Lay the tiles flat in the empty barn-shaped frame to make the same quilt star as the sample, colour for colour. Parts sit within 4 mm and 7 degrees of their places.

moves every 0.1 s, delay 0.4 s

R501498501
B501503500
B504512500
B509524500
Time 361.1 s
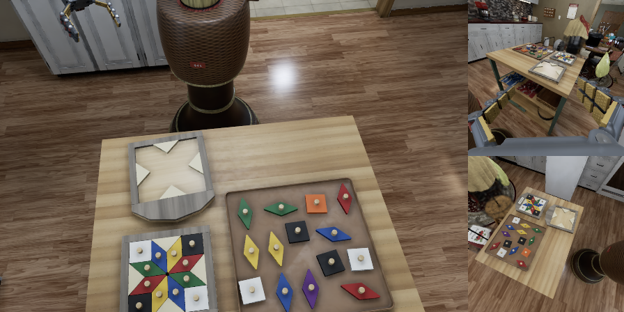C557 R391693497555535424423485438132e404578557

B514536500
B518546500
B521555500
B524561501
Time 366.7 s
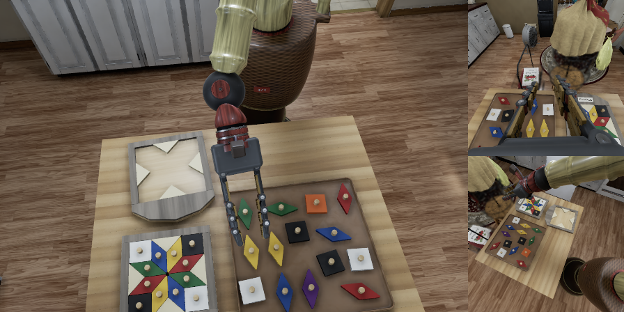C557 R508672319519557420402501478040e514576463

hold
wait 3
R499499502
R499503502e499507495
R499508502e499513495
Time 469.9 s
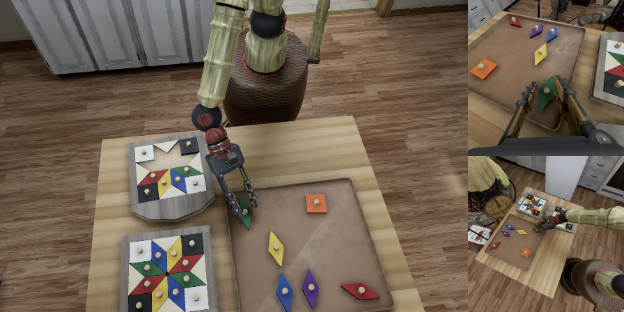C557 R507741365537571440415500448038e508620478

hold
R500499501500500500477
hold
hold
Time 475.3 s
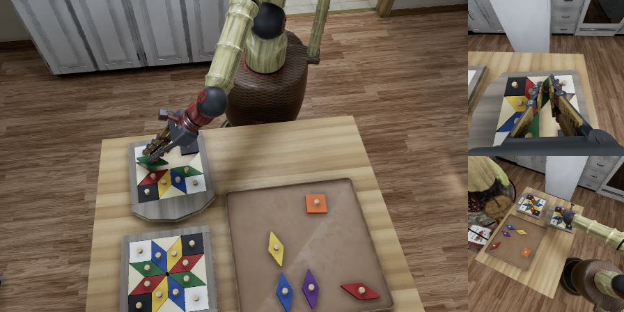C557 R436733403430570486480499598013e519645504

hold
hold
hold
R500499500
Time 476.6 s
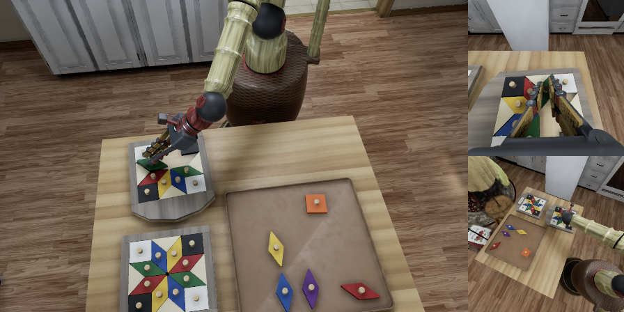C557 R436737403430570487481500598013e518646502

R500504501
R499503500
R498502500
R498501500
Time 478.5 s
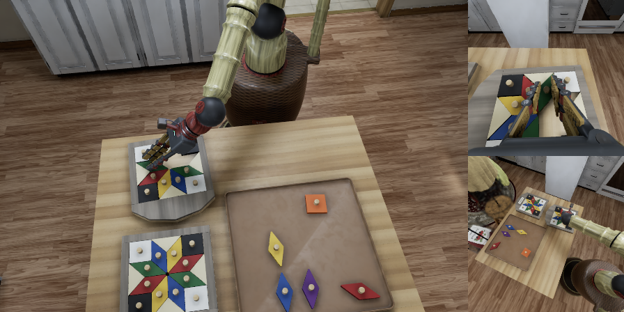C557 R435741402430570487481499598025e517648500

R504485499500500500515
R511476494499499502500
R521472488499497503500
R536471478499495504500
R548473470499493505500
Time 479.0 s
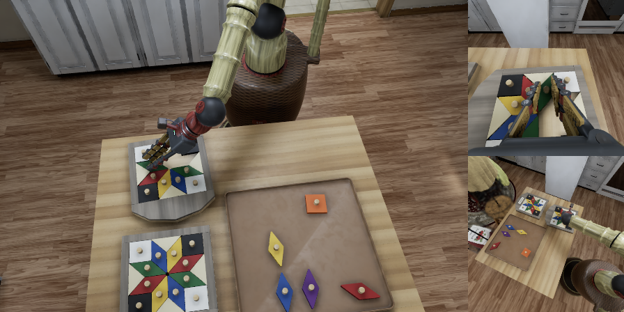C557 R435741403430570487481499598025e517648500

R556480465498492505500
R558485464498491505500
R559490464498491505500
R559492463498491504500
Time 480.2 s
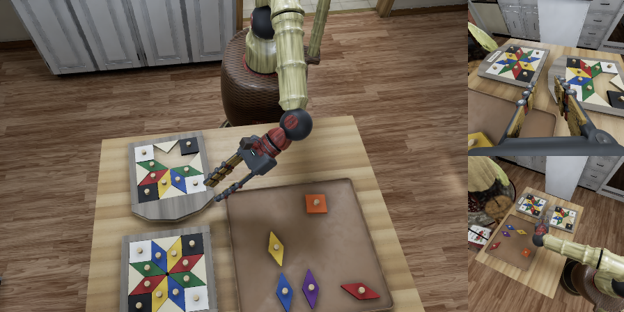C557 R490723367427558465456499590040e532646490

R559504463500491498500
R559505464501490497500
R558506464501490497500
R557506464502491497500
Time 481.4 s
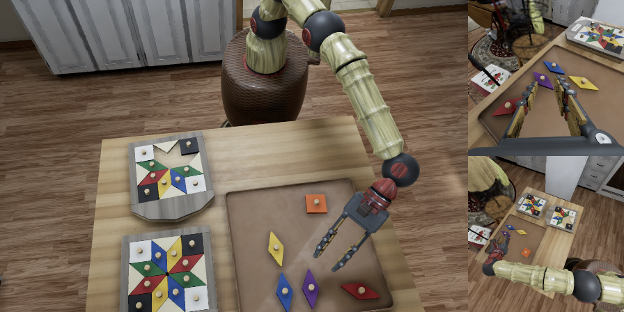C557 R563731322447565446428499569040e560663455

R509504494
R505502497500499499500
hold
R499498501
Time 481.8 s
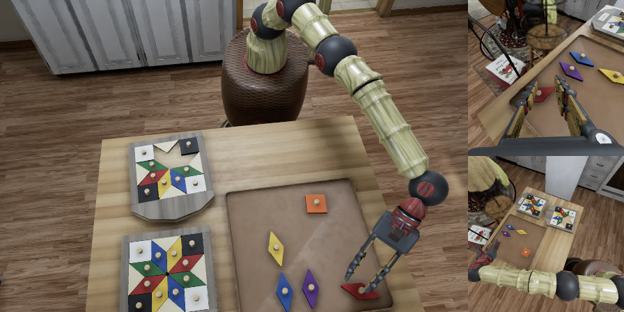C557 R581737311455570444422499562040e568675444

hold
hold
hold
hold
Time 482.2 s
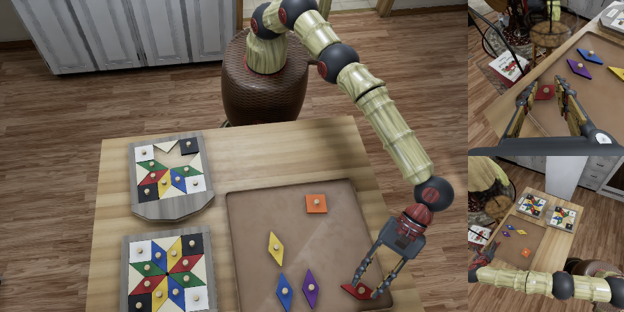C557 R583738309456571444421499562040e569677443

R498497502
R497497502
hold
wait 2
R500503501500500500483
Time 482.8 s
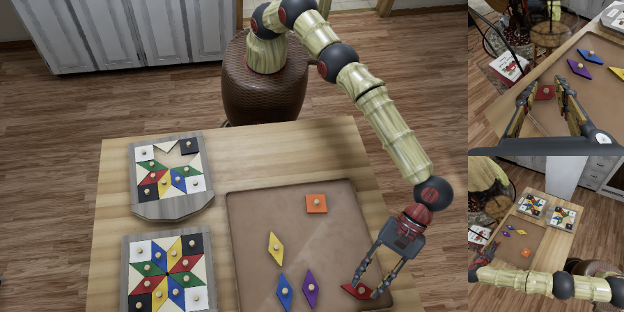C557 R583738309456571444421500562040e569677443

R500508501
R499511501
R499509501499499500500
R499505502
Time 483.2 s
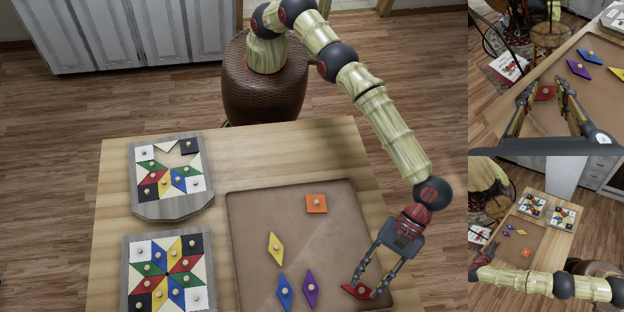C557 R583738309456571444421500562040e569676443

R499502502
Re503513494
hold
hold
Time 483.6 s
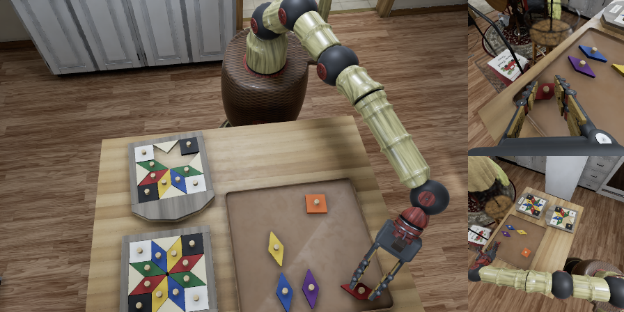C557 R583743309456570444421500561037e569678443

R499498502500500500477
hold
hold
hold
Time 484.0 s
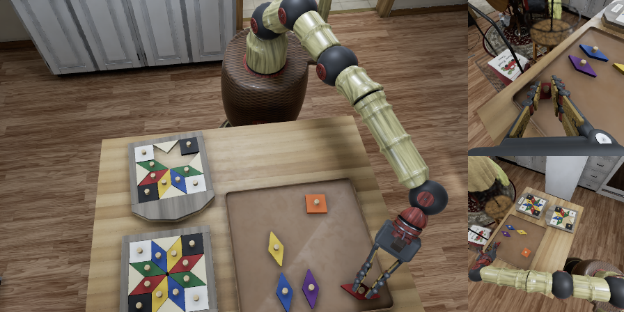C557 R583743309456570444421500561023e569679443

hold
hold
hold
hold
hold
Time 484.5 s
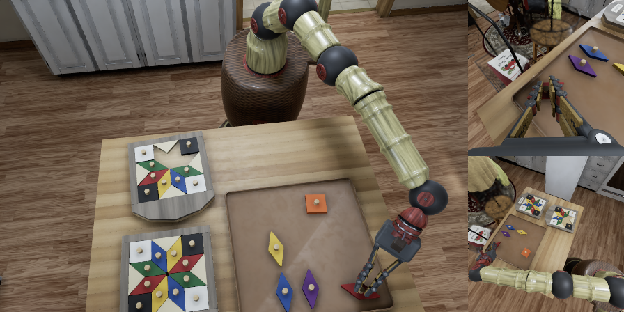C557 R583743309456570444421500561014e569679443

hold
R497491502
R495484504
R488475510499498500500
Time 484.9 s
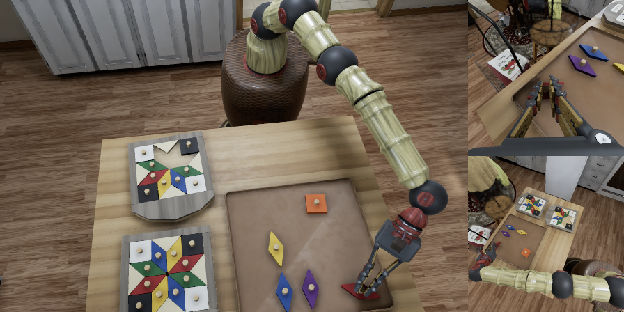C557 R583743309456570444421500561013e569679443

R481471517499496501500
R473472522498495501500
R468477525498494501500
R465483527498494502500
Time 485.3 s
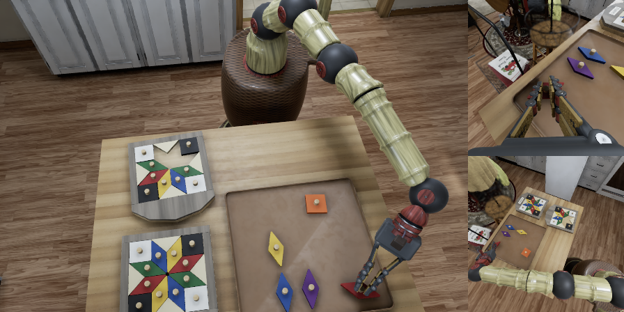C557 R582740309457570443421500561013e569677443

R459484532498492502500
R453485538498491502500
R447487543498490501500
R447490543499490501500
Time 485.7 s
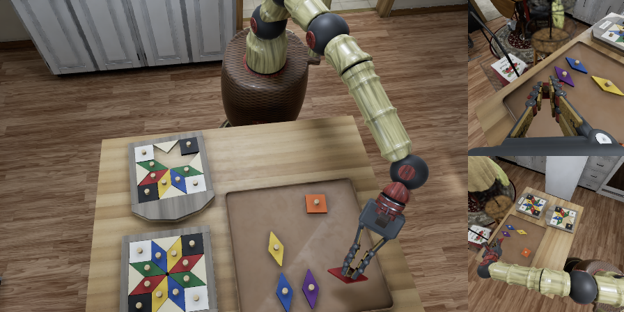C557 R571731318460567438416500554013e561662454

R447492543499490501500
R446494543499490501500
R444495544499489501500
R444496544499489501500
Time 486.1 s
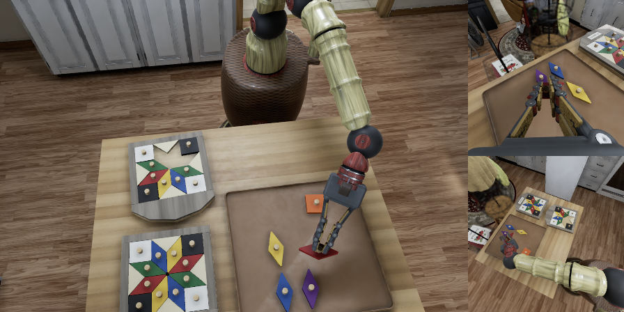C557 R552726333468564430409500542013e547647474

R444498544499490500500
R444499544500490500500
R444501544500489500500
R444501544501489501500e487477521
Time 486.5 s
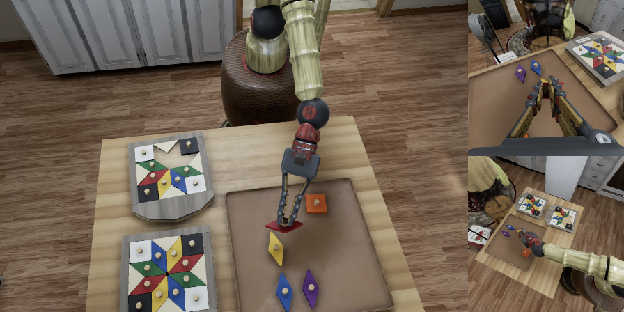C557 R531724351479562425404500527013e535638495

R444503544502490501500e489489521
R440504548503489501500
R436508555504487500500
R440506549503488500500
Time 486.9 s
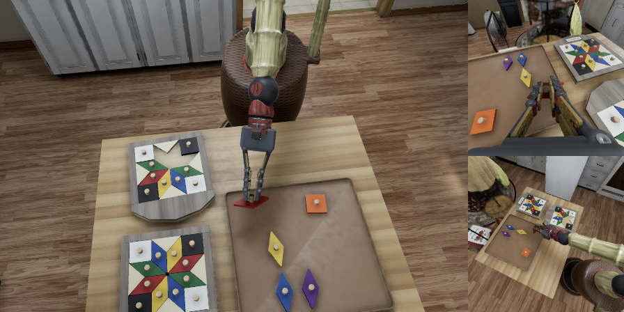C557 R507725370492561421401501511013e526627512

R444507543504490501500
R444509542505490501500
R450508538505491501500
R458508532505492501500
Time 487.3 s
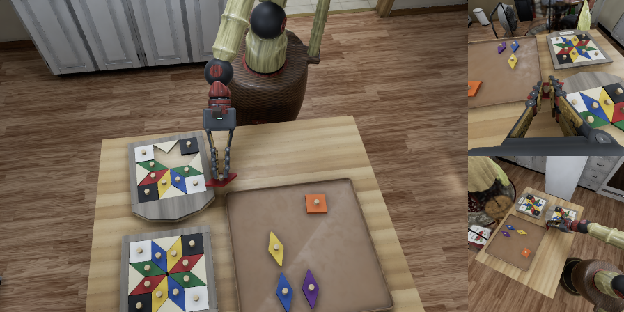C557 R487727387503563422400500496013e523626519

R469507523504494501500
R477506516503496502500
R486505509501498501500
R492503505500499501500
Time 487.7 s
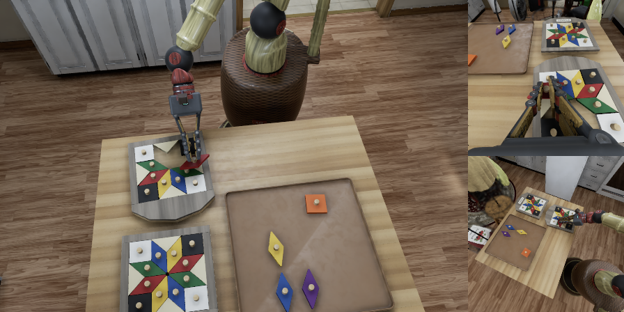C557 R467731404514567427402501482013e516625518

R497502502
hold
hold
hold
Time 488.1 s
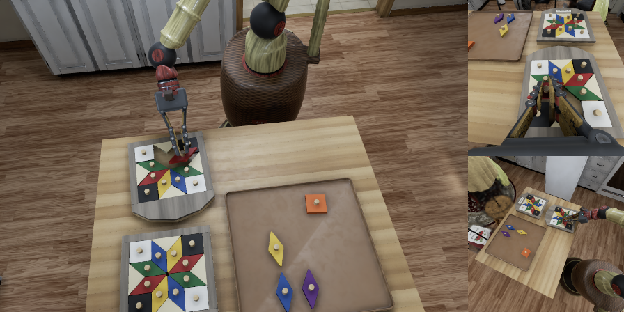C557 R458734410517570431403501477013e510625516

hold
hold
R503498500
Re496495495
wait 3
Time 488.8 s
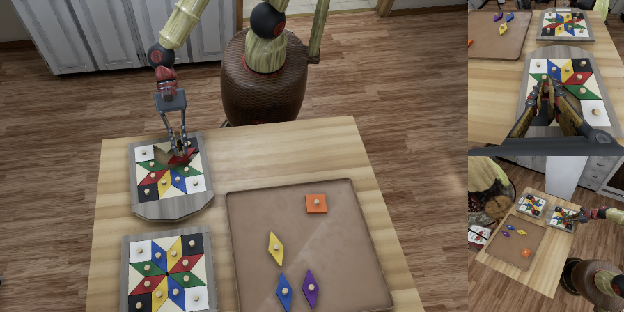C557 R458734410517570431403500476013e510625515

R501499501
R501501500
R501503500501499500500
R501504500
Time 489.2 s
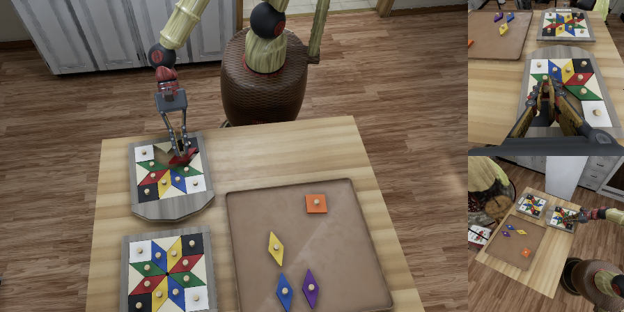C557 R458734410517570431403500476013e510624515

R500503500500500500500
R501503501
R501503501
R501504501
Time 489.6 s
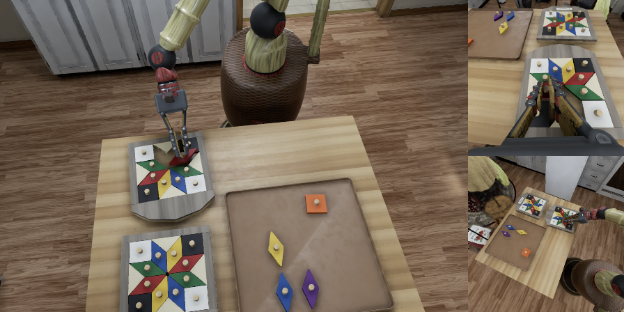C557 R459735410517571431403500476013e509625514

R500504501
R500504501
R501504501
R502503501
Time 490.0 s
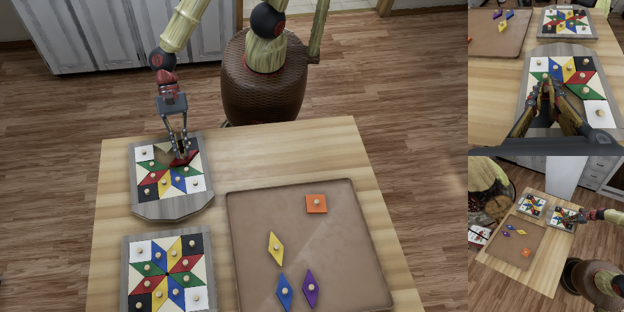C557 R459737410517570431403500476013e508626514

R502503501
R502501501
R503501500
hold
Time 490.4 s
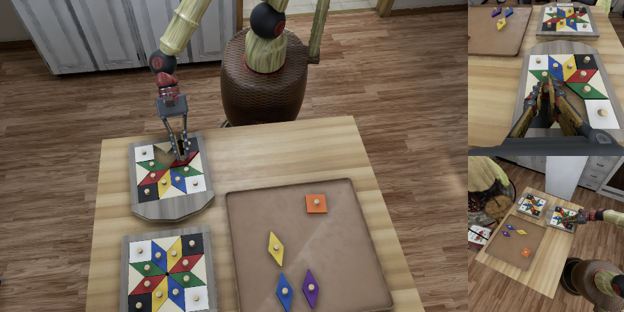C557 R459740410517570431403500476013e507627513

hold
hold
R501498501500500500512
hold
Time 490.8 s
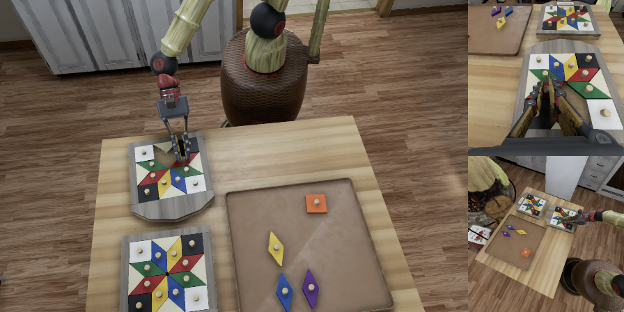C557 R459741409517570431403500476013e507627513

hold
hold
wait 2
R501499501
hold
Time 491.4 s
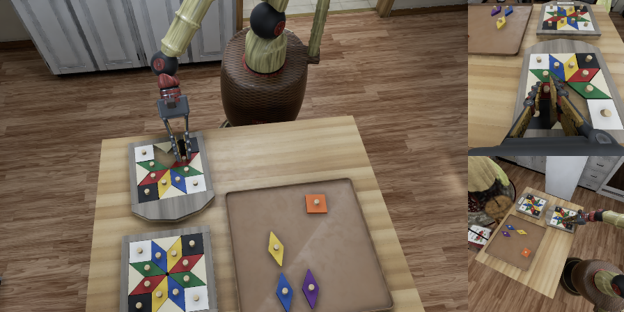C557 R459741409517570431403500476022e507627513

hold
R502493500
R504486498499500500515
R509477491498500500500
R517473484496500499500
R530474471494500498500
R540478461493500498500
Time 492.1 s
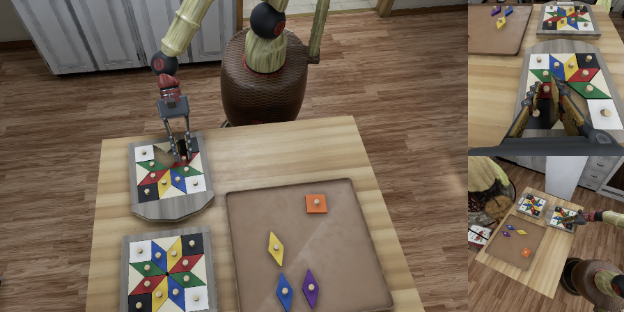C557 R459741410517570431403500476025e508627513

R546484454493500498500
R548489453493500498500
R548494453495500499500
R548497453497501499500
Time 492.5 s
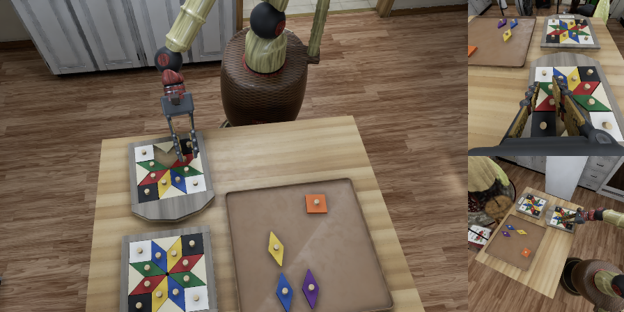C557 R466731403518567428403500476033e512624514

R548500453
R547502453500500500500
R547504453501500501500
R547506453503500501500
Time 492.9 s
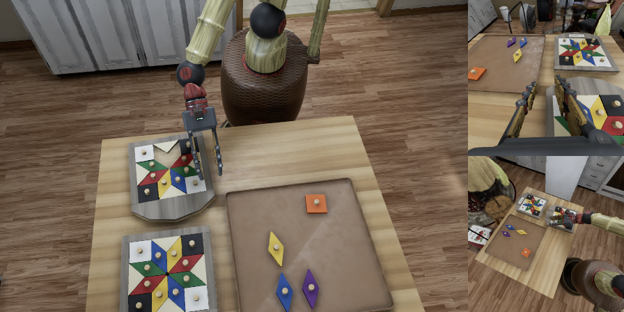C557 R484727383519561423403500477040e516626511

R547509454505501501500
R545511454506501501500
R539512461505500501500
R531511469504500501500
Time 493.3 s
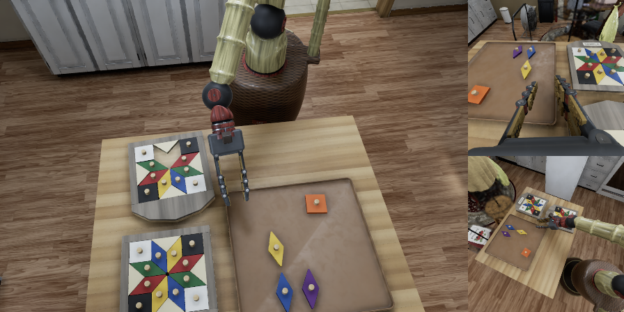C557 R505729362518562423403500477040e519628496

R522509479503500501500
R515507486502500500500
R508505492501500500500
R503502495
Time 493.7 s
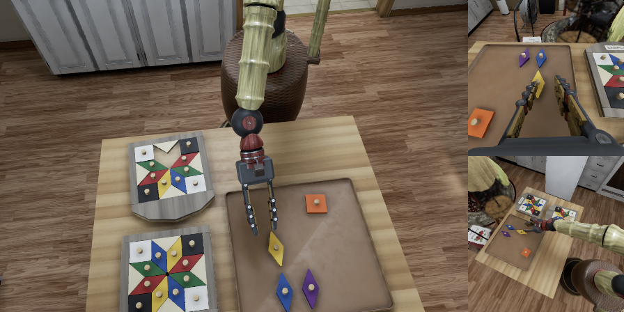C557 R521733346516568428402500478040e521627481

R501501499
R500499500
hold
hold
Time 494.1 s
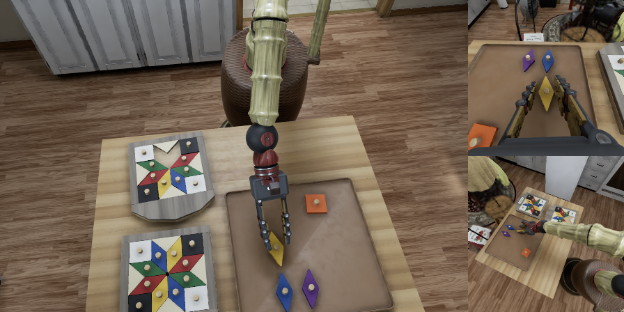C557 R528737339515570431402500478040e524627472

hold
hold
hold
R498499502
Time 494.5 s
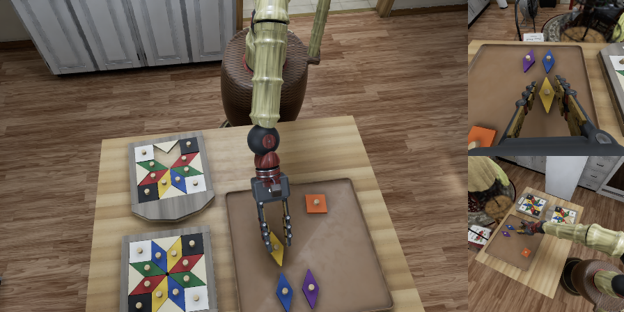C557 R528738338515570431402500478040e524628472

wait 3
R499503502500500500483
R498509502
R498512502
R499510501
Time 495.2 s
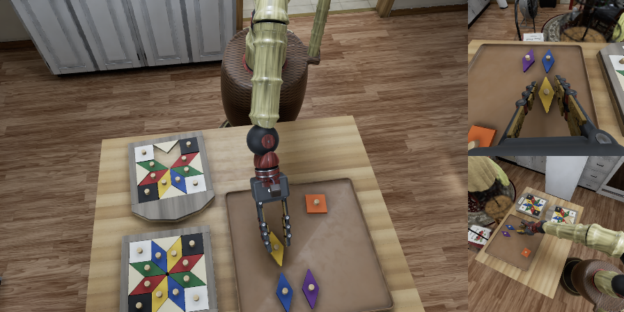C557 R528738338515570431402500478040e524628472

R500506501
R500503502
R499500501
hold
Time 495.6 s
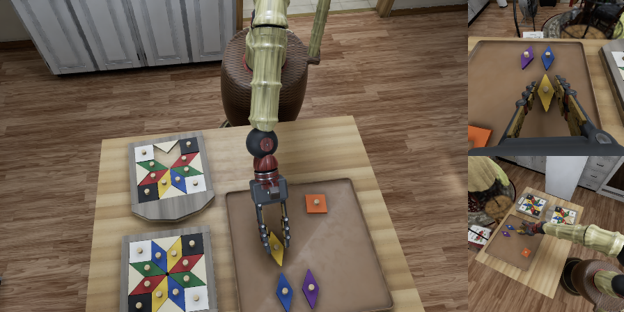C557 R528742338515570431402500478038e524631471

hold
R499499501500500499477
hold
R499499502500500500500
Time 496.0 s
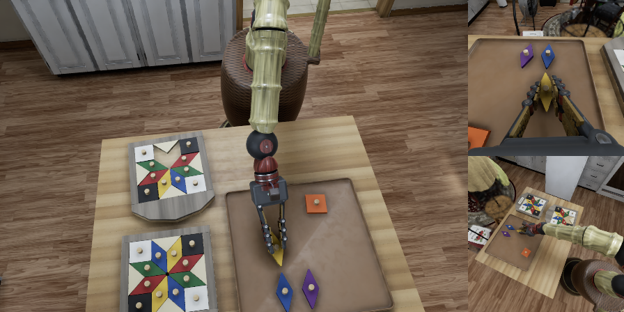C557 R528744338515570431402500478023e524632471

R500499502
hold
hold
R499498501
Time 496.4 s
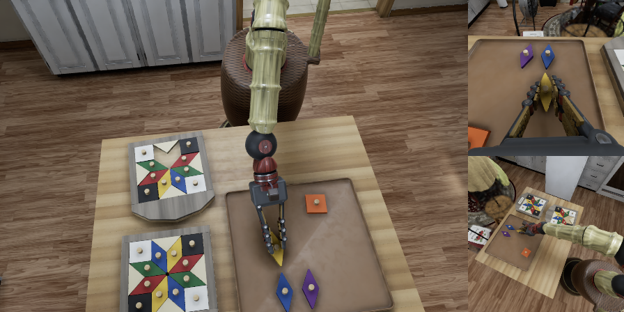C557 R528744338516570431402501478023e523632471

hold
hold
hold
hold
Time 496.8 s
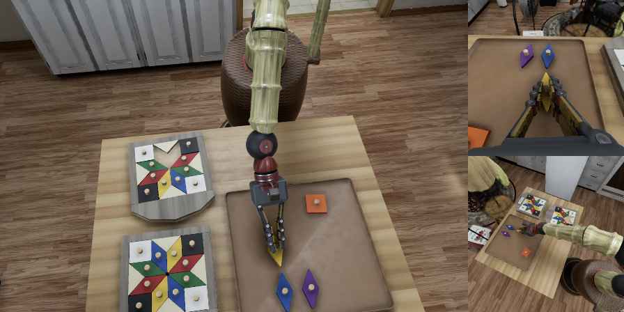C557 R528744338516570431402500478013e524632471

hold
R498492501
R496484500
R489474500500502500500
R478470501500503500500
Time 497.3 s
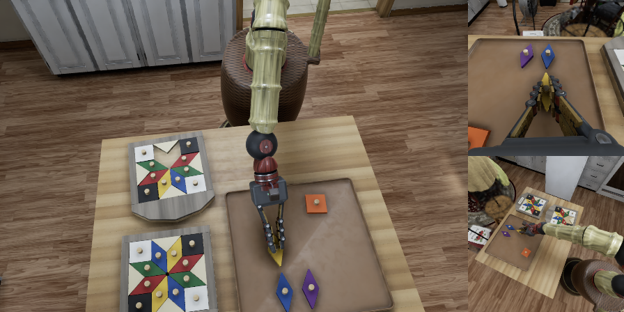C557 R528744338516570431402500478013e524632471

R460469506500505500500
R444472513500507500500
R436479523500508500500
R436486530500508500500
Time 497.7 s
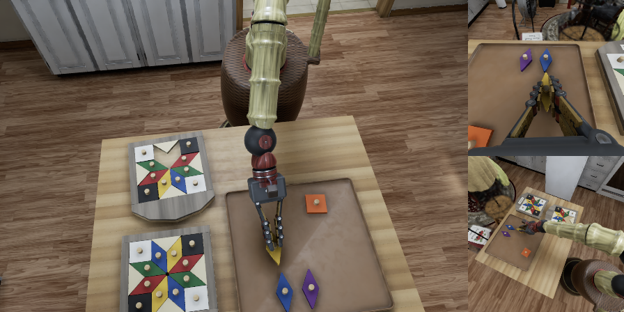C557 R525737338514570430402500480013e523629471

R439492537500508500500
R442496542501508500500
R445498546501508501500
R448500550501507501500
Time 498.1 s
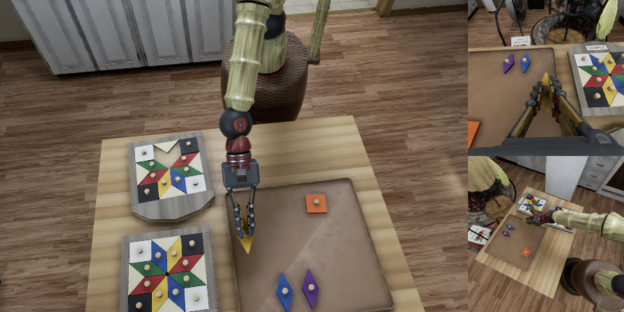C557 R500727346507570429401500490013e516620480

R452502553500507501500
R455503556500507500500
R459505559501507500500
R462506561501506501500
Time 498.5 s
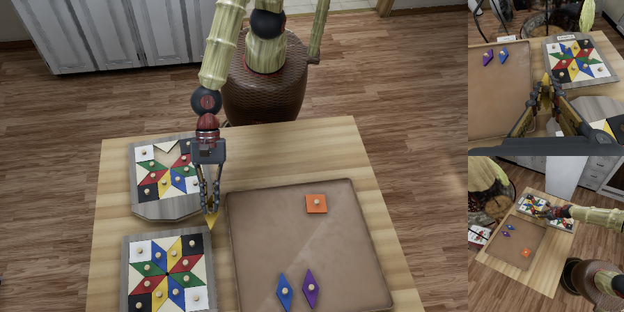C557 R481726361501570429400500499013e512618489

R467508563501506501500
R471508563501506500500
R479508556501505500500
R485508546501504500500
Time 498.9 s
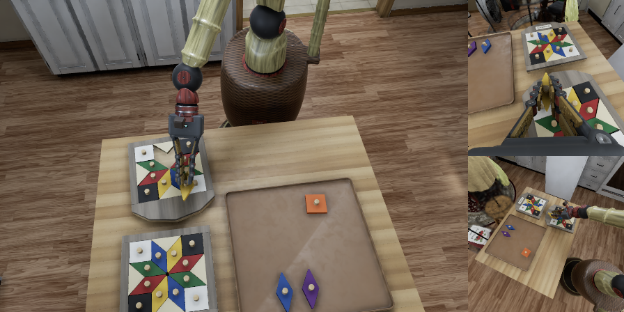C557 R463727383495570429400501508013e511617502

R492509534501503501500
R495508524
R498506514
R499504508
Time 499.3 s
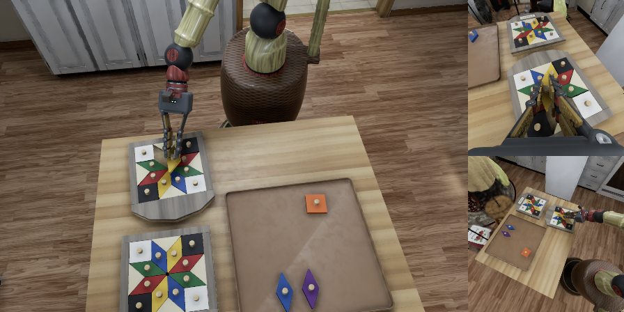C557 R452731409489570430401500516013e515617517

hold
hold
hold
hold
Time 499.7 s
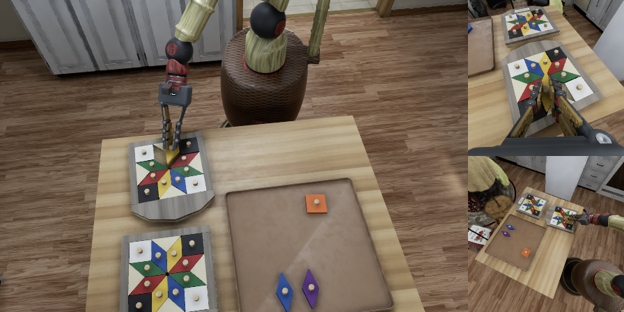C557 R450734415488570430401500517013e516617519

hold
R502498501
hold
R502499501
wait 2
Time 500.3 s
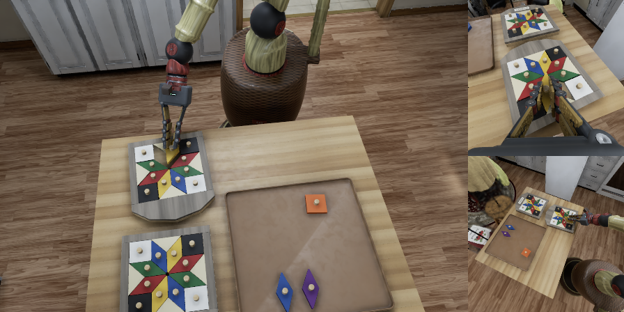C557 R450734416488571430401500517013e516618519

hold
R501503500
R501507500500501499500
R501509500
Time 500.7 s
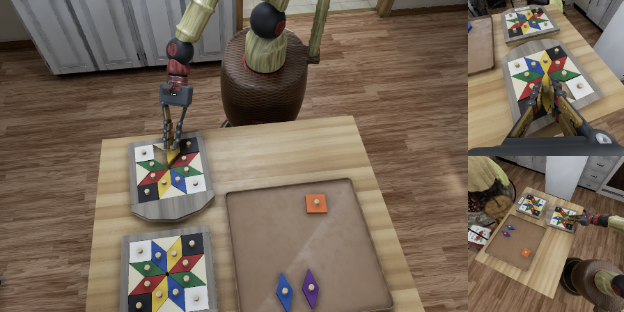C557 R451734416488571430401500517013e516618519

R500505501499500500500
R500501501e501507501
hold
hold
hold
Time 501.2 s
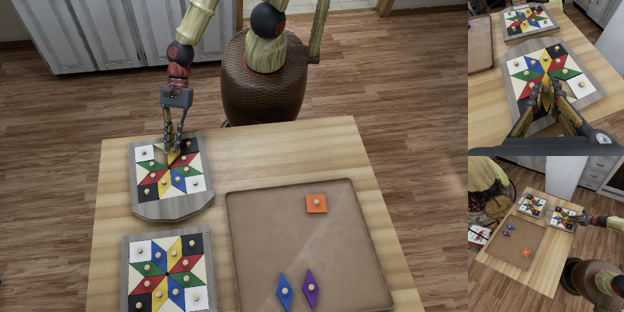C557 R451737415488571430402501518013e515619518

hold
R501500501
R501501501
R501501501
